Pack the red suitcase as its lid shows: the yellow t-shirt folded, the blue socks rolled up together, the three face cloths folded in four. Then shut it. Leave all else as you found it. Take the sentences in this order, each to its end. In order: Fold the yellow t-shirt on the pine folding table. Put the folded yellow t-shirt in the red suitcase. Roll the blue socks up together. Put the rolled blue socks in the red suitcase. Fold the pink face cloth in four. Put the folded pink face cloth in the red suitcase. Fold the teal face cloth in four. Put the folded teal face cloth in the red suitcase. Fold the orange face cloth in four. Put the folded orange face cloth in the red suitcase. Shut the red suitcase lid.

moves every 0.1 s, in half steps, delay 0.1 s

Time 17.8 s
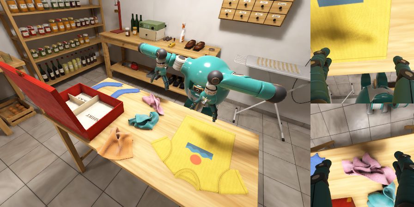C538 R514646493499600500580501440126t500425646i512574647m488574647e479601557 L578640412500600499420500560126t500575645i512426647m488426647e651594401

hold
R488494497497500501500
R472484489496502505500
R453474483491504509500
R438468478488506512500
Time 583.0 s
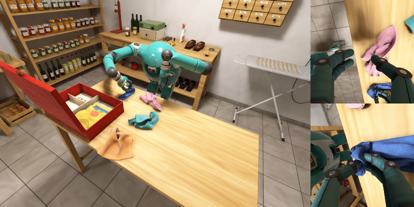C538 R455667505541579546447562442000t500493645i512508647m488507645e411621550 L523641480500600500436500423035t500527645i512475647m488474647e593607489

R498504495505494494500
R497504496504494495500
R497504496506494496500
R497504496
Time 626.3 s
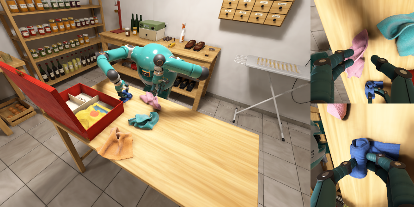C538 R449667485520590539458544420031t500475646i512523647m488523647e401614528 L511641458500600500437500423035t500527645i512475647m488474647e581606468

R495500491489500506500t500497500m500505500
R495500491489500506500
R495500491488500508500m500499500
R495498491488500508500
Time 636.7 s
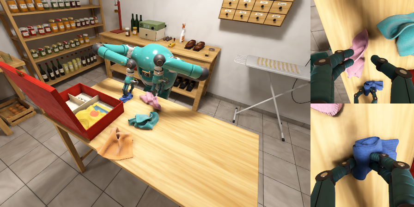C538 R454671493488597478452475416026t500479645i512522647m488521647e394600536 L511641458500600500437500423035t500527645i512475647m488474647e581607468

R497504496494500504500t500505500i500494500m500493499
R497506496493500506500t500505500i500494500m500493500
R497506496491500505500t500505500i500494500m500494500
R497504496491500505500t500506500i500494500m500494500
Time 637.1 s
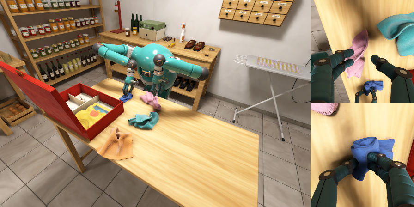C538 R453671492484595472453468418016t500484646i512517647m488516647e395600536 L511641458500600500437500423035t500527645i512475647m488474647e581607468

R497504496491500505500t500506500i500494500m500493499
R497504496490500507500t500506499i500493499m500492499
R497504496490500507500i500493499m500492499
R497504496493500506500t500502499i500495499m500492499
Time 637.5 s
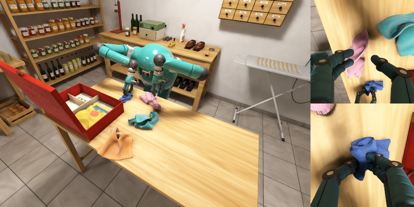C538 R453671491480591464455459421008t500487647i512513648m488512648e396599535 L511641458500600500437500423035t500527645i512475647m488474647e581607468

Rt500506498m500495498
Rt500512495i500492496m500491495
Rt500518493i500487495m500487494
Rt500518491i500486494m500486493
Rt500517492i500487495m500486494
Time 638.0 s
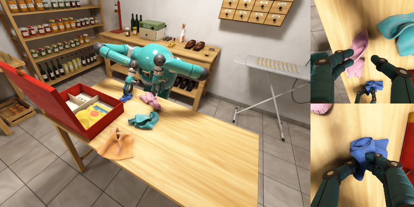C538 R452671491479590463455457421005t500489646i512512647m488510647e396599535 L511641458500600500437500423035t500527645i512475647m488474647e581607468

R498504499
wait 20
R496490498503502499500e500488504
R497474496505500498500
R496456494509498495500
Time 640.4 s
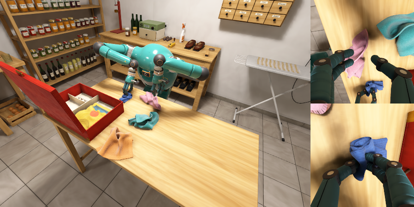C538 R452668490480591465455459421004t500489646i512511647m488510647e396597536 L511641458500600500437500423035t500527645i512475647m488474647e581606468

R495442491510496493500
R493436492510494493500
R492436494511492494500
R492440494511492494500
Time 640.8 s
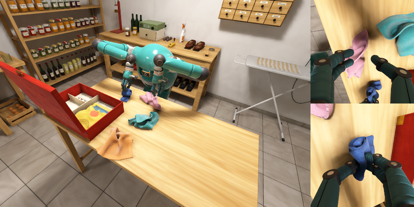C538 R450656489485595471457467416004t500489646i512511647m488510647e393592540 L511641458500600500437500423035t500527645i512475647m488474647e581606468

R493446492509490495500e497478516
R488454492508486497500
R485460493505482498500
R485462495503480499500
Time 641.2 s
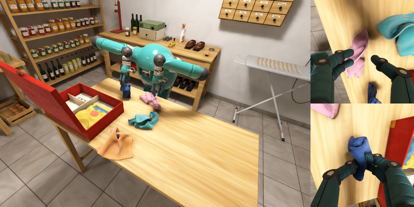C538 R449646488489596475463473411004t500489646i512511647m488510647e393589543 L511641458500600500437500423035t500527645i512475647m488474647e581607468

R482464496503480499500
R478466496503478499500
R475468497503478499500
R472470498503478499500
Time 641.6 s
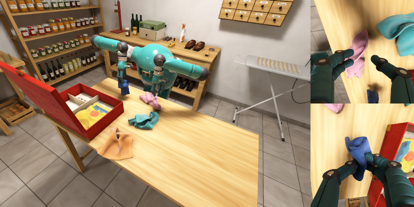C538 R444638487495597476479475405004t500489646i512511647m488510647e389589547 L511641458500600500437500423035t500527645i512475647m488474647e581607468

R471472500502478501500
R470476499502480501500
R470478499504480500500
R468480498504478500500
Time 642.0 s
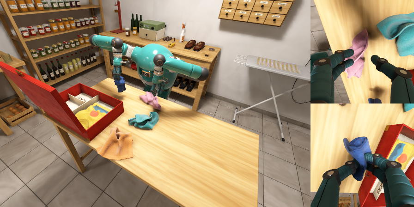C538 R438633487498597477493477403004t500489646i512511647m488510647e386589550 L511641458500600500437500423035t500527645i512475647m488474647e581607468

R466484497503478499500e485502517
R466486497503478499500e487498518
R468490498502478501500e488506512
R469492496500478500500e488508512
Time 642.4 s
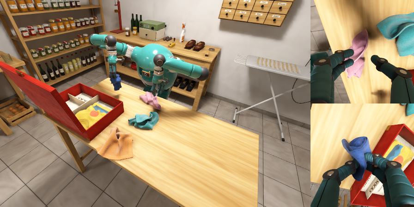C538 R431630486502598479509479403004t500489646i512511647m488509647e383589553 L511641458500600500437500423035t500527645i512475647m488474647e581607468

R465494495500478500500
R462492496500480500500
R462492496500480500500
R460494495500478500500
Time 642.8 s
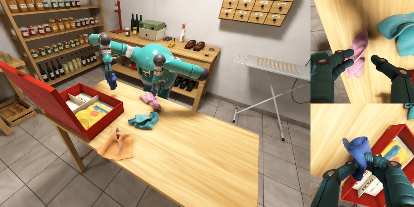C538 R423628485505598480524479405003t500489646i512511647m488509647e381591556 L511641458500600500437500423035t500527645i512475647m488474647e581607468

R460494495500478500500
R459496494500478500500
R459496494500478500500
R457496493500478500500
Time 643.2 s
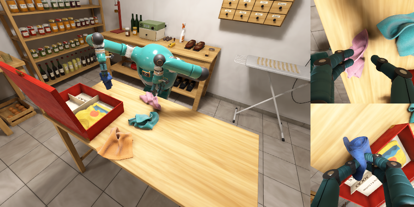C538 R415627484508598481539480410003t500489646i512511647m488509647e378593558 L511641458500600500437500423035t500527645i512475647m488474647e581607468

R457496493499478502500
R455496492499478502500
R456496491500478500500
R456498491500478500500
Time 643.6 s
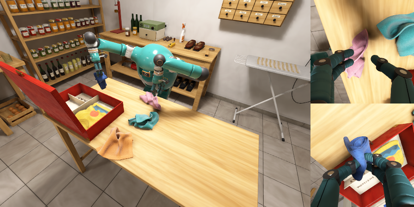C538 R405626483511598483553480418003t500490646i512511647m488509647e377595559 L511641458500600500437500423035t500527645i512475647m488474647e581607468

R457500489500478500500
R456498486497480501500e503500495
R456498486497480501500e504498491
R453500483500478500500e509500485
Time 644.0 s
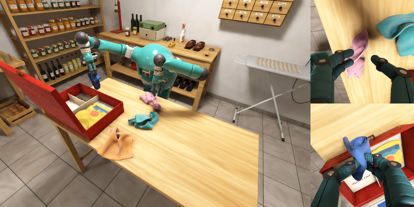C538 R396626480514598484565479427003t500490646i512511647m488509647e377597558 L511641458500600500437500423035t500527645i512475647m488474647e581607468

R448504478500478500500
R446504475499478502500
R446504475499478502500
R451506477499478502500
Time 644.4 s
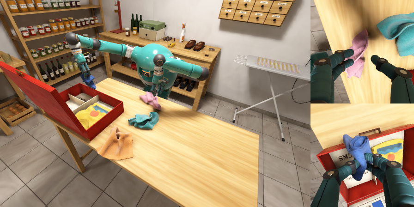C538 R385626476516598487576479439003t500490646i512511647m488509647e380597553 L511641458500600500437500423035t500527645i512475647m488474647e581606468

R459510479499478502500
R468516483499482502500
R479524488499488502500
R488532492
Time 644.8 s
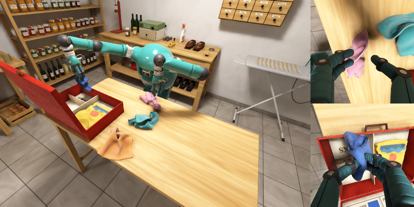C538 R377629472518598490584479450003t500490646i512511647m488509647e386598545 L511641458500600500437500423035t500527645i512475647m488474647e581606468

R495532496500498500500
R498520499
R500506500
hold
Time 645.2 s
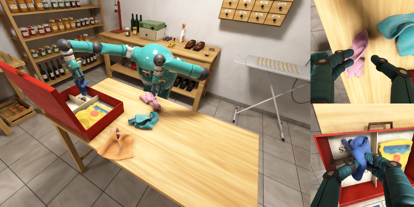C538 R375634471518598490585480451003t500490646i512511647m488509647e385601545 L511641458500600500437500423035t500527645i512475647m488474647e581606468

R500500500
hold
hold
hold
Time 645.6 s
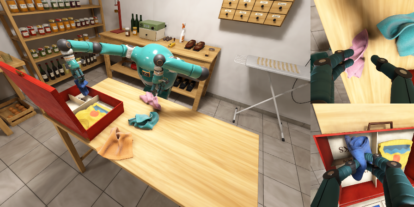C538 R375634471518598490585480451003t500490646i512511647m488509647e385601545 L511641458500600500437500423035t500527645i512475647m488474647e581606468

hold
hold
hold
hold
